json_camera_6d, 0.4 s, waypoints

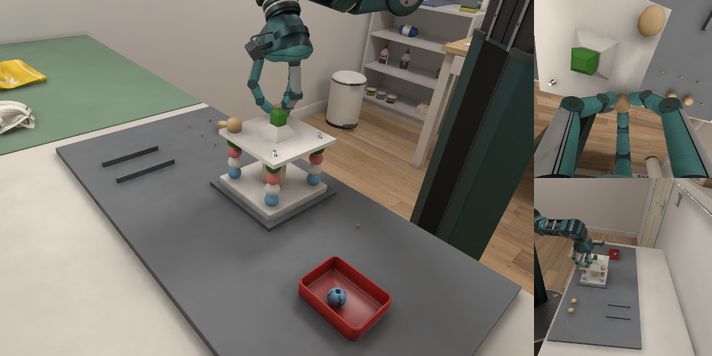R 22 -133 694, -5 83 56, -46 -52 72, 21, tips 0 -19 151, 15 9 151, -17 10 152. Base. Camera 429, 5 -83 -56
{"arm": {"position": [0.022, -0.133, 0.694], "rotation": [-0.888, 0.215, -0.407, -0.457, -0.516, 0.724], "gripper": 0.021, "thumb": [0.000, -0.019, 0.151], "index": [0.015, 0.009, 0.151], "middle": [-0.017, 0.010, 0.152]}, "base": [0.000, 0.000, 0.000]}

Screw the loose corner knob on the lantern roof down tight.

{"arm": {"position": [0.024, -0.133, 0.694], "rotation": [-0.920, -0.255, 0.298, 0.389, -0.501, 0.773], "gripper": 0.006, "thumb": [0.000, -0.007, 0.145], "index": [0.003, 0.001, 0.144], "middle": [-0.002, -0.001, 0.143]}, "base": [0.000, 0.000, 0.000]}
